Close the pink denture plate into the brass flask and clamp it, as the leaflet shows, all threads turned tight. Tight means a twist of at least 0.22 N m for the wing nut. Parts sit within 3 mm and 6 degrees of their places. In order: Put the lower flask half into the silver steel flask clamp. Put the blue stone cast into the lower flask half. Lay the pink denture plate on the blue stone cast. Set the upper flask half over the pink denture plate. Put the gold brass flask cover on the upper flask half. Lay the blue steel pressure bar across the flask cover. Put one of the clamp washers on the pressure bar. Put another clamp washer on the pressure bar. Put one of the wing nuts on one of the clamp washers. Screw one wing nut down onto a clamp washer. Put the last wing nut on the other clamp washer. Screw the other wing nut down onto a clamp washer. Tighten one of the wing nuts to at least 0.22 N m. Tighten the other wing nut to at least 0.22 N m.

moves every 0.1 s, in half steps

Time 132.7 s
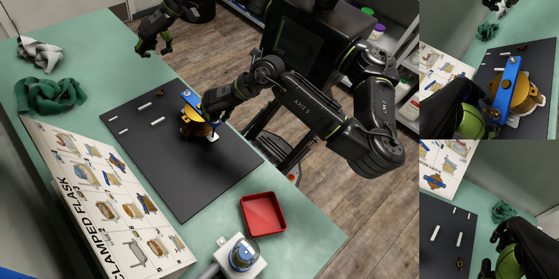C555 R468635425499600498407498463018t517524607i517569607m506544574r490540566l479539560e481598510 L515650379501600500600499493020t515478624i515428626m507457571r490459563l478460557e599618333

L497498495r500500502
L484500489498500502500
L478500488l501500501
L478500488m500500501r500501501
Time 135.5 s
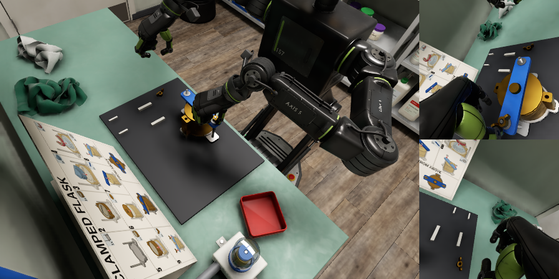C555 R468635425499600498407498463018t517524607i517569607m506544574r490540566l479539560e481599510 L509651376501600499600499494028t516485625i515429626m506457574r490459566l478461560e595618334

L481498505t496491499
L483498513t499491499
L489498518t501491499
L494498521t503492499
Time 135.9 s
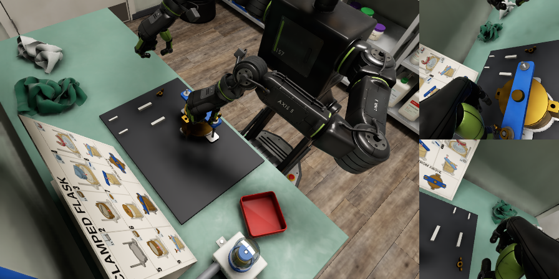C555 R468635424499600498407498463018t517524607i517569607m506544574r490540566l479539560e481599510 L505651378501600499600499493021t509479624i515429626m506457574r490459566l478461560e591618336

L500498522t504494499
L506498523t505495500
L513498521t506497500
L517498517t507499500
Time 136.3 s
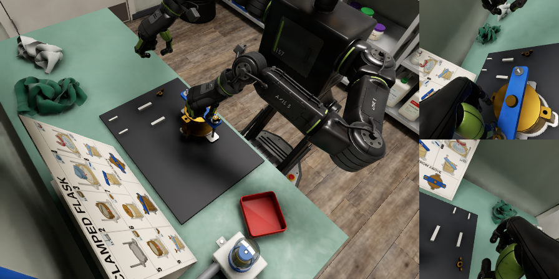C555 R468635424499600498407498463018t517524607i517569607m506544574r490540566l479539560e481599510 L505651382500600499600500493015t511473623i515429626m506457574r490459566l478461560e590618337

L522500514t507502501
L525500509t506504501
L526500501t505506501
L526502490t504507501
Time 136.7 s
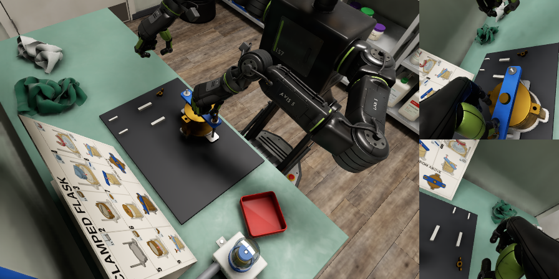C555 R468635425499600498407498463018t517524607i517569607m506544574r490540566l479539560e481599510 L509650384500600499600500493014t517472623i515429626m506457574r490459566l478461560e592617336

L523502484t501508501
L518500481t499508501
L510498479t497507501
L502498478t496505501
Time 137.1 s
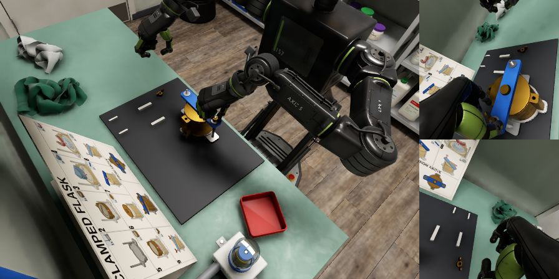C555 R468635425499600498407498463018t517524607i517569607m506544574r490540566l479539560e481599510 L512651381501600499600499493021t520478624i515429626m506457574r490459566l478461560e596618334

L496498477t495504501
L490498478t493502500
L491498482t492499499
L496498489t492496499
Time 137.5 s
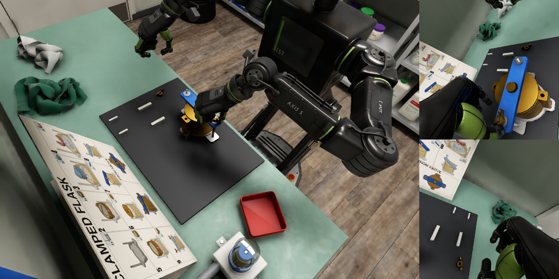C555 R468635425499600498407498463018t517524607i517569607m506544574r490540566l479539560e481599510 L511651377501600499600499493027t519485625i515429626m506457574r490459566l478461560e596619334

Lt493494499
Lt495493499
Lt497493499
Lt499492499
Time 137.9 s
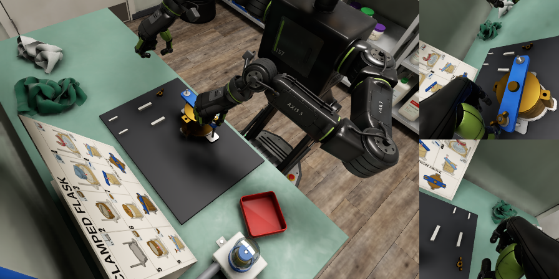C555 R468635424499600498407498463018t517524607i517569607m506544574r490540566l479539560e481599510 L510651376501600499600499494024t512481625i515429626m506457574r490459566l478461560e597619334

L500498500
Lt500493499
Lt501494499
Lt501494499
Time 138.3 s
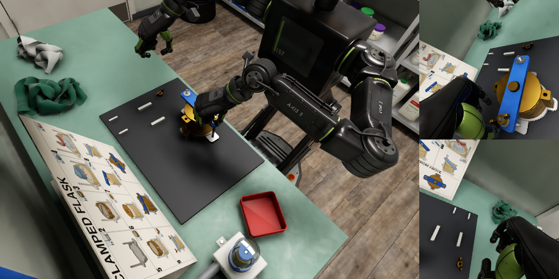C555 R468635424499600498407498463018t517524607i517569607m506544574r490540566l479539560e481599510 L510651376501600499600499493021t512478624i515429626m506457574r490459566l478461560e596619334

Lt502494499
hold
Lt502495499
hold
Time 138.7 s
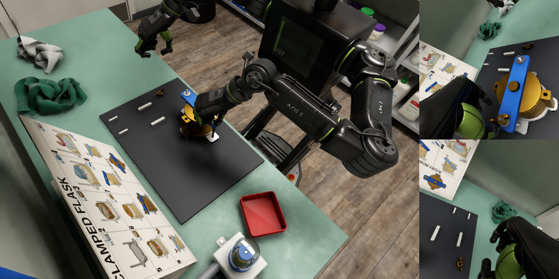C555 R468635424499600498407498463018t517524607i517569607m506544574r490540566l479539560e481599510 L510651376500600499600499493019t513477624i515429626m506457574r490459566l478461560e596619334

Lt503496500
hold
L498496502
L488494498
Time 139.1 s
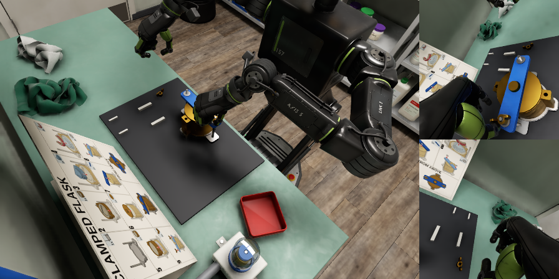C555 R468635424499600498407498463018t517524607i517569607m506544574r490540566l479539560e481599510 L510651376500600499600499493020t514477624i515429626m506457574r490459566l478461560e596619334

L480494498
L479496504t502495499
L481498513
L485498516
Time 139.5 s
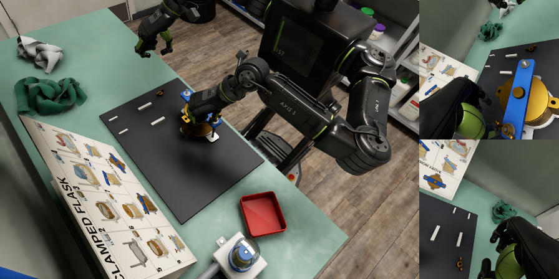C555 R468635424499600498407498463018t517524607i517569607m506544574r490540566l479539560e481599510 L505651377501600499600499493019t515477624i515429626m506457574r490459566l478461560e592619336

L493498519
L500498522t502498500
L504498523t502499500
L510500522t502500500
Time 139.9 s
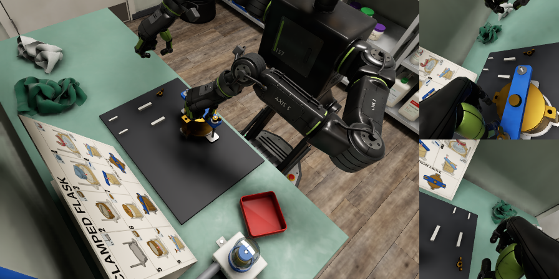C555 R468635424499600498407498463018t517524607i517569607m506544574r490540566l479539560e481599510 L504650380500600499600500493017t515474624i515429626m506457574r490459566l478461560e590618337

L517500519t502501500
L522500514t502502500
L525500509t502504501
L526500501t502505501
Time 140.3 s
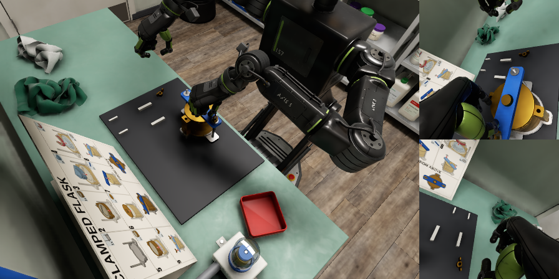C555 R468635425499600498407499463018t517524607i517569607m506544574r490540566l479539560e481599510 L507650384500600499600500493015t515472623i515429626m506457574r490459566l478461560e591618336

L525500494t502507501
L524502488t502507501
L519502483t500508501
L514502478t498508501
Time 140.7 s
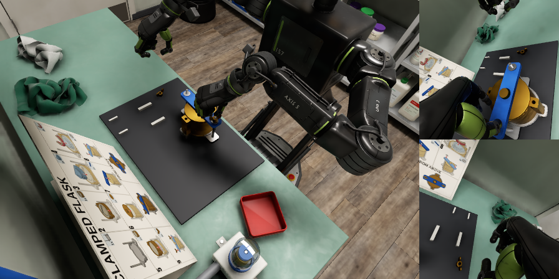C555 R468635425499600498407498463018t517524607i517569607m506544574r490540566l479539560e481599510 L511651382500600499600500493017t520475624i515429626m506457574r490459566l478461560e594619335

L507500475t496507501
L501500472t494506501
L494500475t492502500
L488500477t492499499
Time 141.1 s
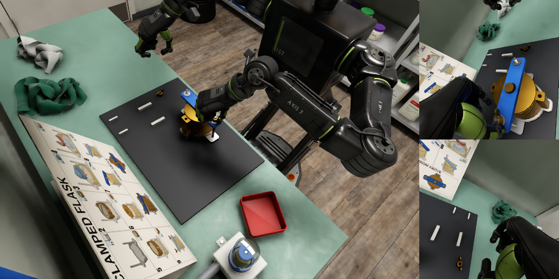C555 R468635425499600498407498463018t517524607i517569607m506544574r490540566l479539560e481599510 L511651378501600499600499493027t520485625i515429626m506457574r490459566l478461560e596619334

L482500485t491496499
L481498493t493493499
L482498501t496491499
L482498507t499491499
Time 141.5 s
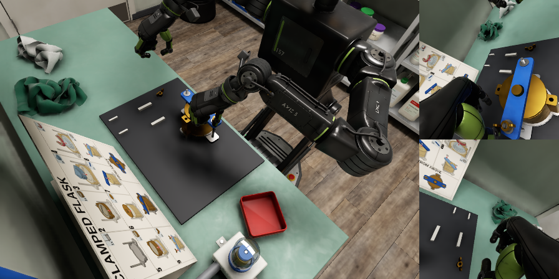C555 R468635424499600498407499463018t517524607i517569607m506544574r490540566l479539560e481599510 L507651376501600499600499493026t511483625i515429626m506457574r490459566l478461560e593620335

L485498514t501491499
L491498519t503493499e482492509
L498498522t504494499e491492504
L504498523t505495500
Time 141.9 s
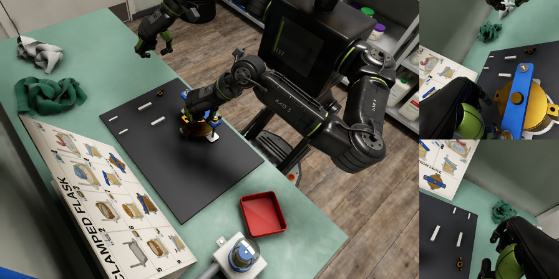C555 R468635424499600498407498463018t517524607i517569607m506544574r490540566l479539560e481599510 L504651379501600499600499493019t510477624i515429626m506457574r490459566l478461560e590618336

L508498522t506497500
L513498519
L520498516t506500501
L525500510t506502501
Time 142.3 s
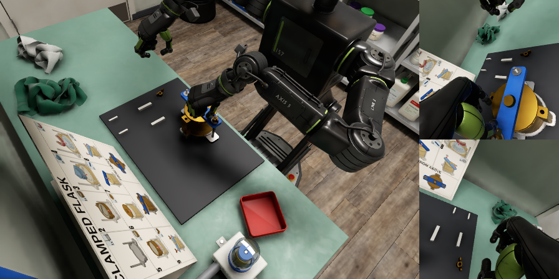C555 R468635424499600498407498463018t517524607i517569607m506544574r490540566l479539560e481599510 L506651383500600499600500493014t513472623i515429626m506457574r490459566l478461560e590618337

L526500505t506504501
L525500496t504506501
L524500488t502508501
L519500483t500509501
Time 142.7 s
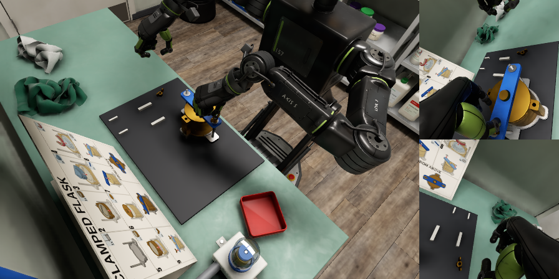C555 R468635425499600498407498463018t517524607i517569607m506544574r490540566l479539560e481599510 L509651383500600499600500493014t518472624i515429626m506457574r490459566l478461560e593618335

L514502480t499509501
L509502475t497509501
L503500474t494507501
L497500473t492505500
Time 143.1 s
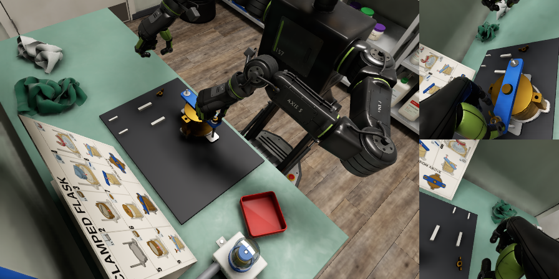C555 R468635425499600498407498463018t517524607i517569607m506544574r490540566l479539560e481599510 L511651380501600499600499493024t522482625i515429626m506457574r490459566l478461560e596619334

L490500476t491500500
L483500481t490497499
L481498491t491494499
L480498496t494492499
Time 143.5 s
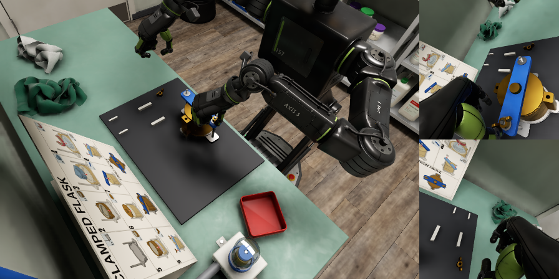C555 R468635424499600498407498463018t517524607i517569607m506544574r490540566l479539560e481599510 L508651376501600499600499493028t513485625i515429626m506457574r490459566l478461560e595620334

L484498501t497491499
Lt500491499
Lt503492499
Lt504494499
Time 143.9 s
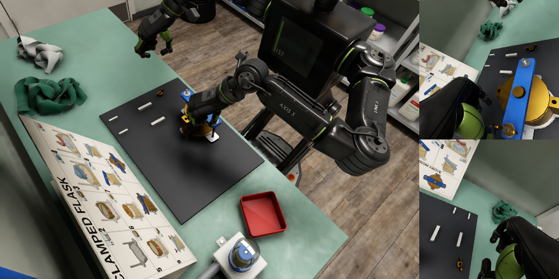C555 R468635424499600498407498463018t517524607i517569607m506544574r490540566l479539560e481599510 L506651376501600499600499493021t509478624i515429626m506457574r490459566l478461560e593620335

Lt505495500
Lt505496500
Lt506497500
Lt506498500
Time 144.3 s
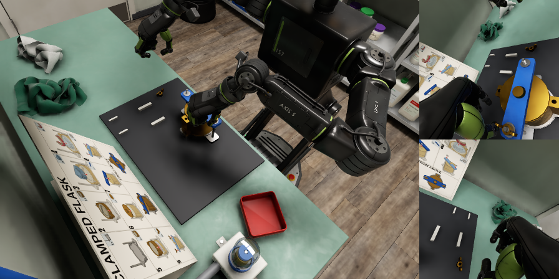C555 R468635424499600498407498463018t517524607i517569607m506544574r490540566l479539560e481599510 L506651376500600499600500493018t512475624i515429626m506457574r490459566l478461560e593620335

hold
Lt505500501
hold
Lt505501501
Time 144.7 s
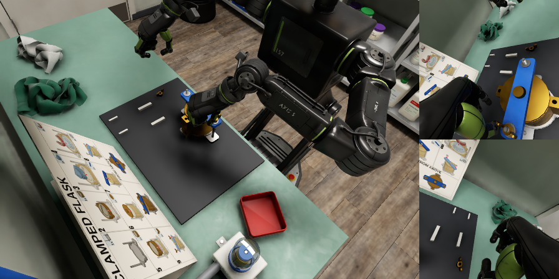C555 R468635424499600498407498463018t517524607i517569607m506544574r490540566l479539560e481599510 L506651376500600499600500493017t514475624i515429626m506457574r490459566l478461560e593620335

Lt504502500
Lt504502500
Lt504503500
Rt500499502i499502504 Lt504503500
Rt501493510i498511512 Lt504503500
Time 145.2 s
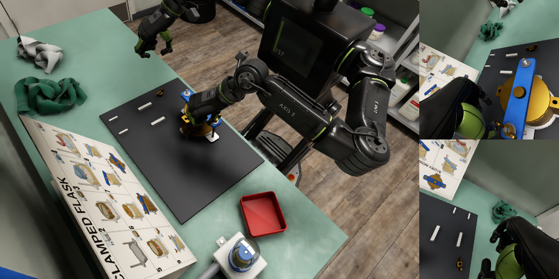C555 R468635424499600498407498463019t517523608i517571610m506544574r490540566l479539560e481599510 L506651376500600499600500493018t515476624i515429626m506457574r490459566l478461560e593620335

Rt501480517i497524517 Lt504503500
Rt501471514i499531511
Rt500473506i501520504 Lt504503501
Rt498484500i501510499 Lt504503501
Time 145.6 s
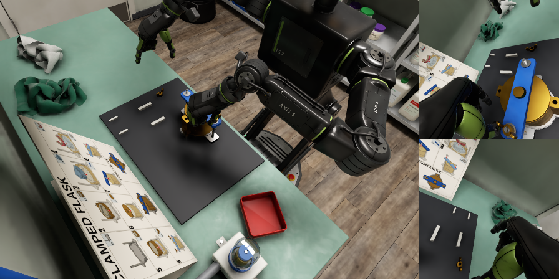C555 R468635424499600498407498463065t518493624i515602624m506544574r490540566l479539560e481599510 L506651376500600499600500493020t515477624i515429626m506457574r490459566l478461560e593620335

Ri500504499
Rt498496499i500503499 Lt503502500
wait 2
L503498505
Rt500502501i500499501 L503498505502498500500t503499500
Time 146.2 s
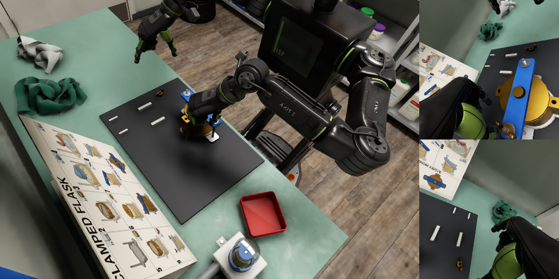C555 R468635425499600498407498463072t515488623i515605623m506544574r490540566l479539560e481599510 L506651376500600499600499493023t516480624i515429626m506457574r490459566l478461560e593620335

R502508500t500518502i500481502 L503486505
R502526502i500482502 L504472503t503498500
R502552502502500500500 L511460498t502497500
R502576502502498498500t500509499i500490499 L520458489
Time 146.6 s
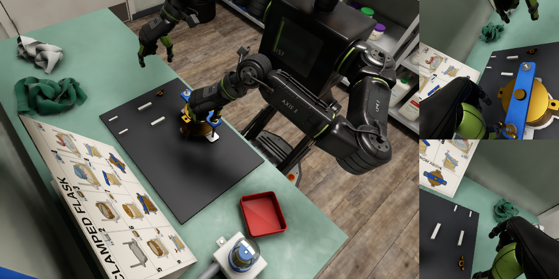C555 R468641425499600499407499463046t515505625i515588626m506544574r490540566l479539560e480601511 L507647376500600500600500494022t517480625i515429626m506457574r490459566l478461560e593618335

R502588502502498498500t500512500i500489500e492530501 L537458474t500498500e535478488
R504588501502498498500t500514500i500488500e494528499 L556458457t498499500e555480479
R504574499t500512500i500493500 L575456446t498500500e575488477
R504552501i500495500 L584460440e581496480
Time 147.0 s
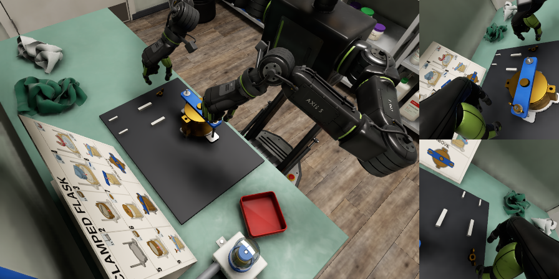C555 R468660425501600500408501461026t515519625i515575625m506544574r490540566l479539560e479608511 L517638368500600500600500494020t516477624i515429626m506457574r490459566l478461560e605614331

R504526501t500501500i500496500 L582464441e582496484
R502510500t500498500i500499500 L575474446
Rt500504499i500495499m500500499r500500499l500500499 L561480456
Rt500501500i500499500m501500500r499500500l501500500 L544488471
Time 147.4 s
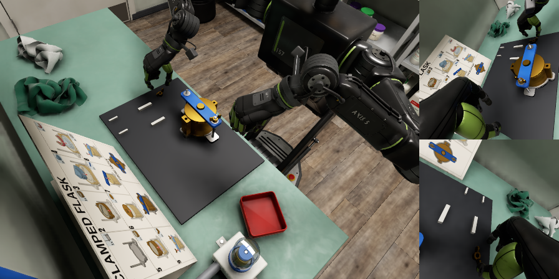C555 R468664425500600500408501461023t515520624i515572625m506544574r490540566l479539559e478610511 L533632357500600500600500494020t515478624i515429626m506457574r490459566l478461560e622614329

Rt500505499i500495499m500500499r500500499l500500499 L525492484
Rt500508499i500492499m500500497r500500497l500500498
Rt499500500i500501500m500500501r500500501l500500501 L502496500
Rt500497501l500500501
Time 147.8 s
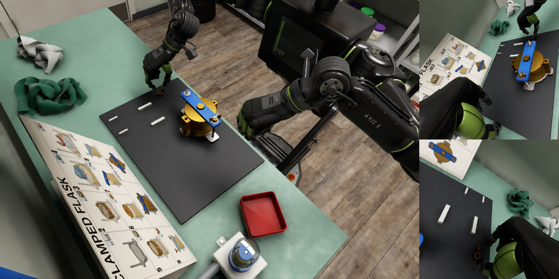C555 R468664425501600500408501461013t515527624i515566624m506544572r490540564l478539558e478610510 L536631354500600500600500494020t515478624i515429626m506457574r490459566l478461560e625614329

Rm500500502r500500502
R502508502
R502524502
R502534502
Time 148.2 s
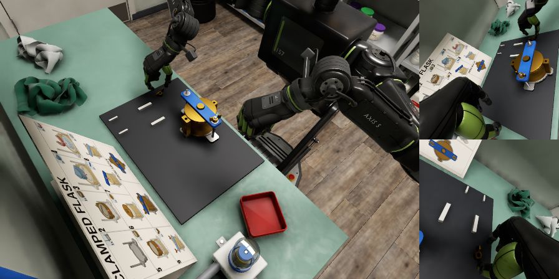C555 R468667425501600500408501461020t515522625i515571625m506544574r490540566l478539560e478611510 L536631354500600500600500494020t515478624i515429626m506457574r490459566l478461560e625614329

R502534502
R502528502
R502516502
R502508502
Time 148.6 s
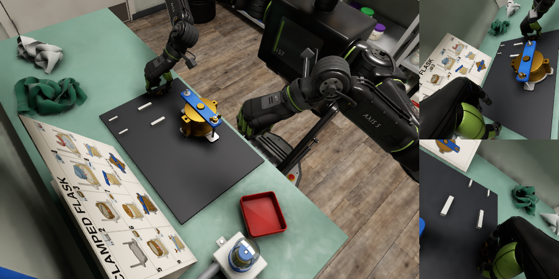C555 R468673425501600500408501461020t515522625i515571625m506544574r490540566l478539560e478614510 L536631354500600500600500494020t515478624i515429626m506457574r490459566l478461560e625614329

hold
hold
Rt500507500i500497501
hold
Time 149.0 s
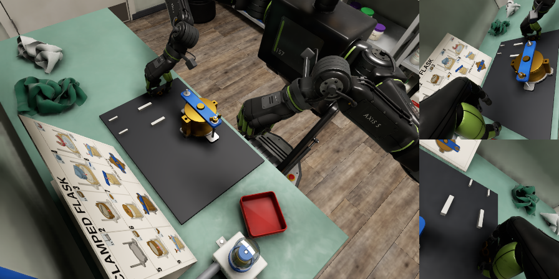C555 R468673425500600500408500461017t515525625i515571626m506543574r490540566l478539560e478614510 L536631354500600500600500494020t515478624i515429626m506457574r490459566l478461560e625614329

Rt500507500i500496500
Rt500506500i500493500
Rt500505500
Rt500505500i500493500
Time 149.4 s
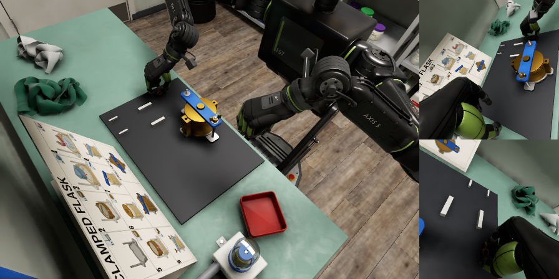C555 R468673425500600500408500461009t515532625i515568627m506543574r490540566l478539560e478614510 L536631354500600500600500494020t515478624i515429626m506457574r490459566l478461560e625614329

Rt500505500i501490499
Rt500505500i501490499
Rt500506500i501490499
Rt500504498i501493498
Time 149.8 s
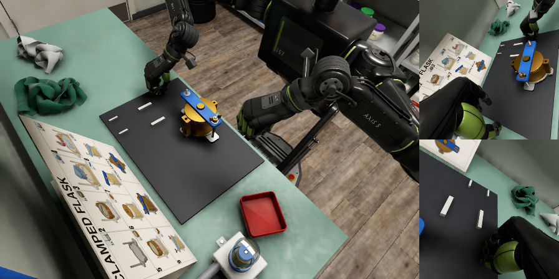C555 R468673425500600500408500461003t515536626i515563627m506543574r490540566l478539560e478614510 L536631354500600500600500494020t515478624i515429626m506457574r490459566l478461560e625614329

Rt501509496i502488496m500500498r500500498l501500498
Rt501514494i503483494m500500497r500500497
Rt501515494m500500497r500500497l501500497
Rt501514495m500500497r500500497
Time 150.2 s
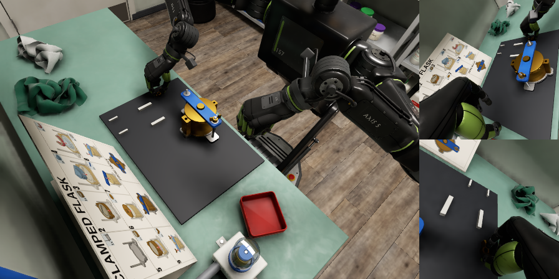C555 R468673425500600500408500461001t515537624i516562626m506544571r490540563l479539557e478614510 L536631354500600500600500494020t515478624i515429626m506457574r490459566l478461560e625614329

Rm500500497r500500497l501500497
Ri502484494m500500497r500500497
Rm500500497r500500497l500500498
Rm500500497r500501497l500500498
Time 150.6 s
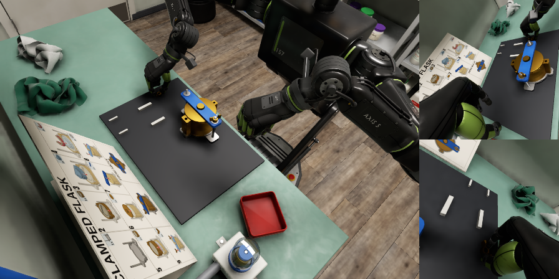C555 R468673425500600500408500461001t515537624i515561626m507544567r490540560l479539554e478614510 L536631354500600500600500494020t515478624i515429626m506457574r490459566l478461560e625614329

hold
R504496501t502513496m500500497r500501498l500501498
R504484499500498498500
R509466496500494500500t502511497i502487496m500501497r499501498
